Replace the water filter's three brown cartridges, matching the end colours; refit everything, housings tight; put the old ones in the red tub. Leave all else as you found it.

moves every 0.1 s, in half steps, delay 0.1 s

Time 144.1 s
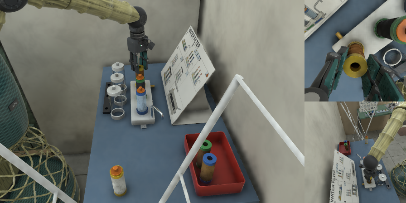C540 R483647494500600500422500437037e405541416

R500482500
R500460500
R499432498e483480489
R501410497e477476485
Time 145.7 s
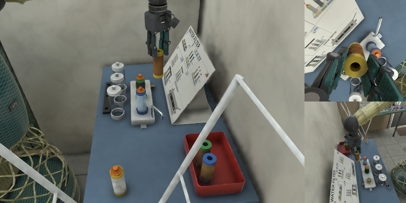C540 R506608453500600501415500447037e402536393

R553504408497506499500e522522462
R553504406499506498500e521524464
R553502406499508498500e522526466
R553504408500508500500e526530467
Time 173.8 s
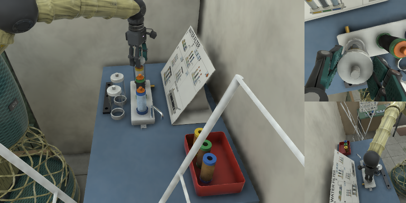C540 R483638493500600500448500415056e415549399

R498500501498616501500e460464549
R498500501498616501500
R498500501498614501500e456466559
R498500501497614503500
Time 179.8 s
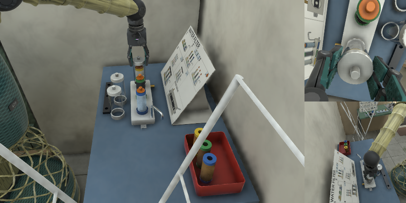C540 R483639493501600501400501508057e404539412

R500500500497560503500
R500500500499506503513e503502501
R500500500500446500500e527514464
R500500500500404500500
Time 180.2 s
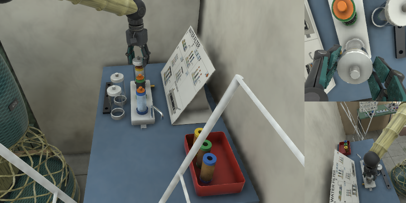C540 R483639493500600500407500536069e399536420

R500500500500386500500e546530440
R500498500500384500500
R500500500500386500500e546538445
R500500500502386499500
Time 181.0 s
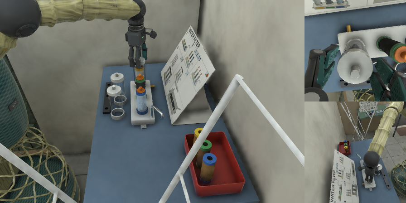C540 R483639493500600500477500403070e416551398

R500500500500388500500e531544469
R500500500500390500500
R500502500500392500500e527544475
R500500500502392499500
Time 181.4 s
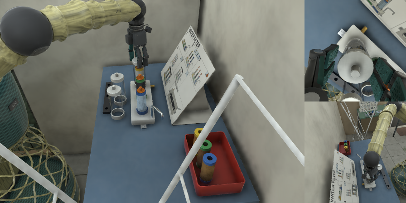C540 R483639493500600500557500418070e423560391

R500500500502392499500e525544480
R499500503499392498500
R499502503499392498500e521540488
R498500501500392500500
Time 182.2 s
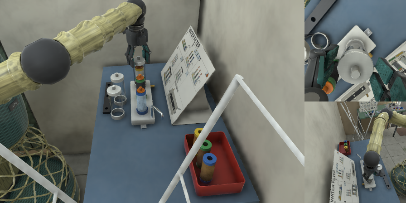C540 R483639494500600500579500562070e432577384

R500500500501416497500e511526494
R497500499500458500500
hold
R501500502500500500500
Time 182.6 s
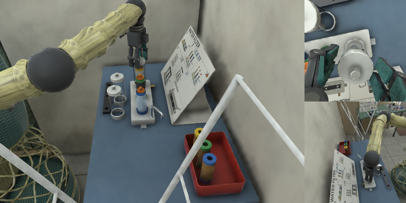C540 R483639493500600500541500591070e434583383

hold
R500500500500500500473
R500498500500502500500
R500498500500522500500
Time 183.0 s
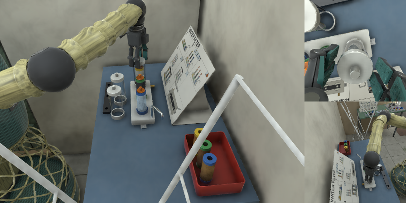C540 R483639494500600500541500591064e434583383

R500500500500564500500e494484502
R500500500500594500500
R500500500500604500500e486466507
R500500500500606500500
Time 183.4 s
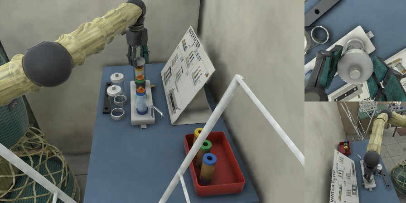C540 R483639494500600500580500560056e433579384

R500500500501606502500e485466510
R498500501499606503500e485468512
R498500501499606503500
R498500501499606503500e481464518
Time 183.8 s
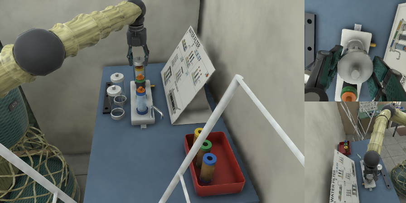C540 R483639494501600501599499484056e429571385

R498500501499608503500
R498500501500610504500e478462521
R498500501500612504500e478464521
R498500501501612502500
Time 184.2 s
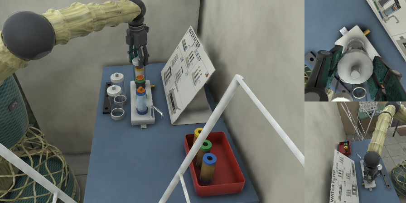C540 R483639494501600500555500417056e424562390

R498500501501610502500e473460525
R498500501501610502500
R498500501501612502500e469462533
R498500501501612502500
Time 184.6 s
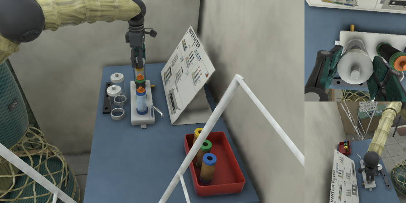C540 R483639493500600500475500403056e418553396

R498500501501610502500e465462538
R498500501498610501500e465462543
R498500501498610501500
R498500501498608501500e460466553
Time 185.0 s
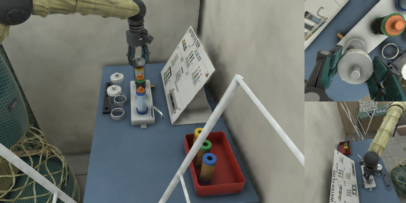C540 R483639493500600501411501454056e411545404

R498500501496596501500
R498500501499580503500
R498500501499562503500e480488533
R498500501499548503500
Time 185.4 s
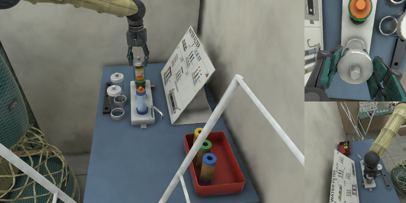C540 R483639493501600501402501519056e402538414

R500500500499538503500
R500500500499530503500
R500500500500500500500
hold
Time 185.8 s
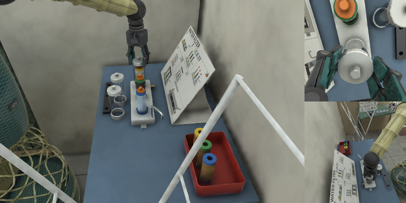C540 R483639494500600500408500539057e400537418

hold
hold
hold
R499500498500510500500
R499500498498522501519
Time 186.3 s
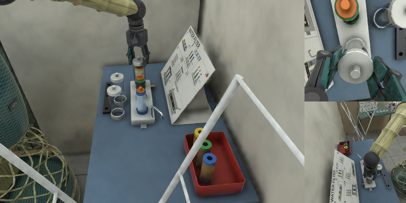C540 R483639494501600501407500536057e400537418

R499500498498518501500
hold
hold
R501498502500498500500
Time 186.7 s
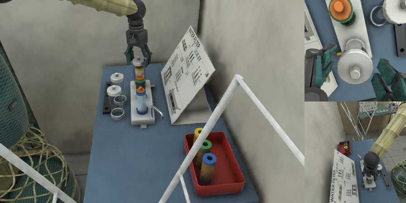C540 R483639493500600500411500546076e398536420

R499482503500486500500e503500486
R498464501500470500500e505496473
R499448496500456500500e505494466
R493442494500446500500e502494461
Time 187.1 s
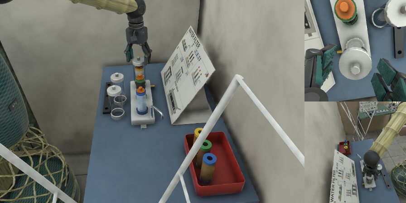C540 R483635494500600500407500536076e399536417

R473458478500442500500e495484440
R451478454500440500500e488476421
R434496437500440500500e480472407
R427510431500440500500e481478403
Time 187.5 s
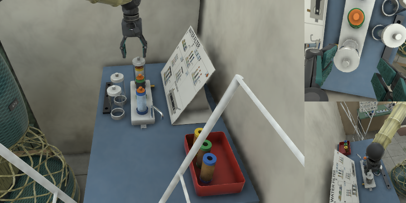C540 R478627488501600500400501493076e398533405

R428524433500440500500e486486405
R435534441499444503500e496498414
R458540460499452503500e510512441
R480538482499462503500e517518466
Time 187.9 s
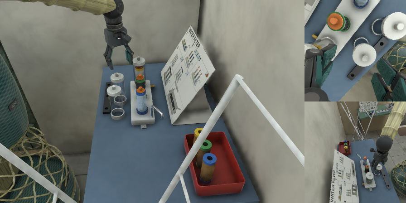C540 R463631474501600500413501451076e394529385

R492522496498478501500e514514486
R498506501e507506495
Re502500499
hold
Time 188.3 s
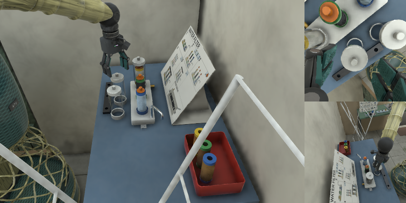C540 R460636472501600500423501436076e397532380

hold
R500500500
R500506500
R499516503501500502500
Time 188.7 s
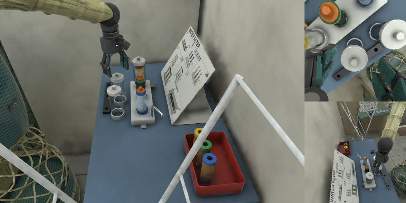C540 R460636472501600500423500436076e397532380

R500530504
R499542503
R498544501
R498534501
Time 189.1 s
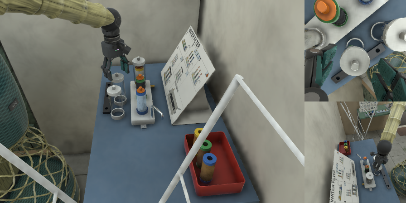C540 R460642472500600500423500436076e399533382

R500520500500500500467e508510499
R500508500
R500502500
hold
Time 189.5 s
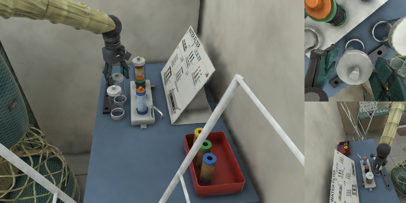C540 R460648472500600500423500436058e401535383

hold
hold
R500496500
R500490500
R500478500
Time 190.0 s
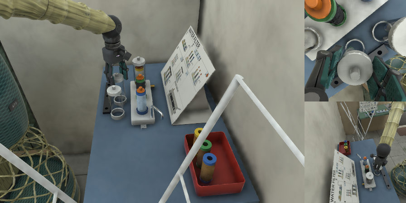C540 R460648472500600500423500436056e401535383

R500470500
R500460500500486500500
R501450502500458500500e506508466
R503444501502430499500e518522451
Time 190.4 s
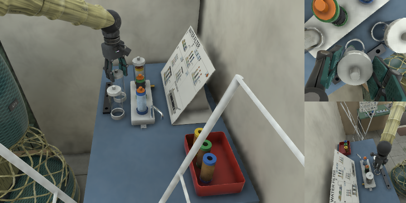C540 R460641472500600500426500433056e399534381

R506442498502406499500e527532447
R508440497500394500500e531540450
R508442499500390500500e533542458
R513444500500390500500e532544465
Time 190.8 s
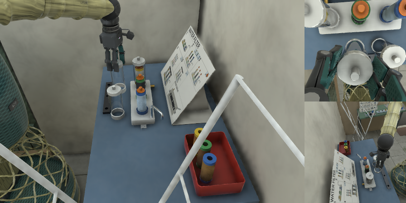C540 R461629472500600500482500402056e404540370

R515444499499392498500e531542474
R517446500499396498500e529540481
R521448499500398500500e529538487
R526452497500398500500e529540491
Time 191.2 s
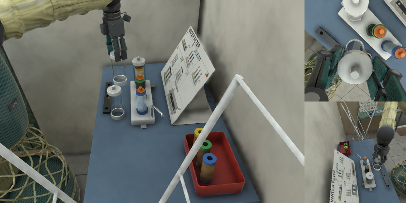C540 R464617472500600500559500419056e411549364

R533458496500400500500e529540498
R535462498500400500500e531538503
R540468498499400498500e530538506
R544472497499402498500e527538509
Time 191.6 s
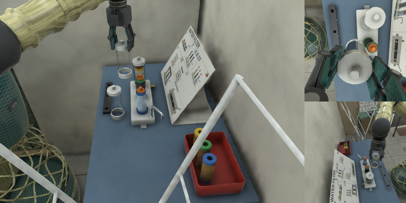C540 R471607471499600500598501482056e417557363

R543478495499404498500e526538512
R541484495499404498500e526536512
R537496497499404498500e525538510
R531510497502402499500e523538504
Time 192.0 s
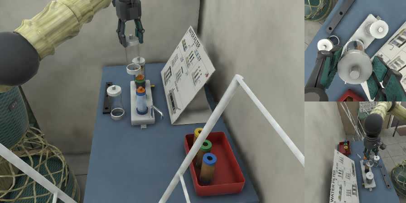C540 R480602470500600500585500553056e423566365

R523522498500398500500e523544500
R512534498499396498500e524548495
R504544500499396498500e523552492
R501552502500394500500e523556492
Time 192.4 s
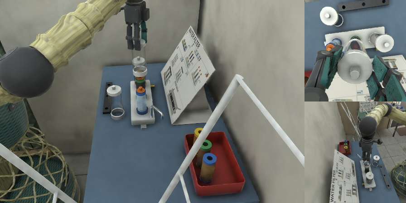C540 R485606469500600500525500597056e428575366

R501556502500394500500e519554489
R500556500502396499500e519552489
R498554501500398500500e518554491
R500550500500414500500e515548494
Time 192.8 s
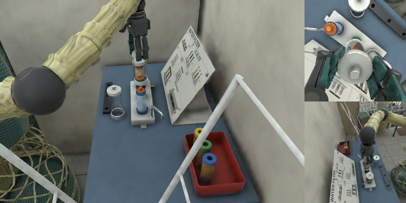C540 R485618469500600500448500586056e433587364

R498546501500434500500e512546493
R498542501500456500500e516558496
R500538500500478500500e511548496
R500532500500494500500e508530497
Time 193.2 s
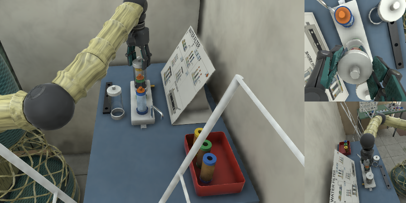C540 R485629469500600500413500549056e436599362

R498520501e502514495
R500512500
R500506500
hold
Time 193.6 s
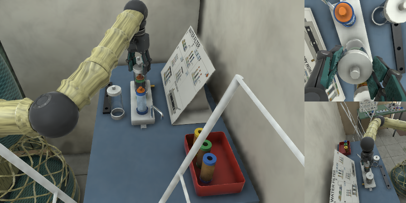C540 R485634469500600500411500546056e437603362

hold
R500498500
R500500500
R497502499
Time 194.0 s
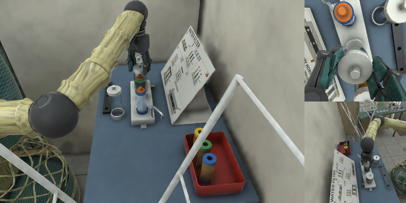C540 R485635469500600500411500547056e437603362

R497506499
R497508499
R500508500
R500508500
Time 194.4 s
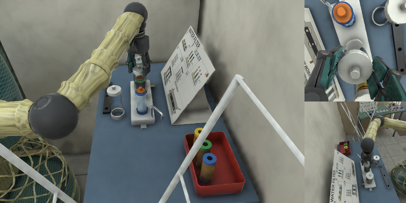C540 R485636469500600500411500547056e437603361

R500508500
R500504500
R500500500
hold
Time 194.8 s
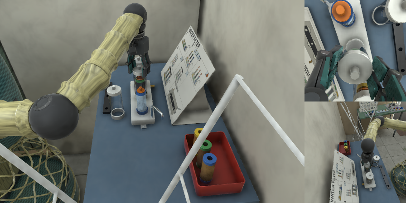C540 R485637469500600500411500546056e437604361

hold
R501500497
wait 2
R501500497500544500500
R501500497501586502500e497486499
R501500497501602502500
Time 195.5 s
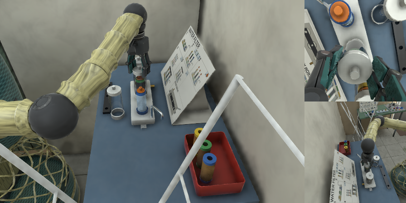C540 R485637469500600500418500557056e437602361

R503500497501604502500e495484498
R503500497501606502500e495486498
R503500497501606502500e495484498
R505500496501606502500
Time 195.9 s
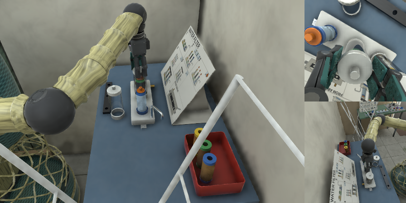C540 R484637470500600500480501598056e436599361

R504500494503606501500e493480494
R504500494502606499500e493482494
R504500492500604500500e492480495
R504500492500604500500
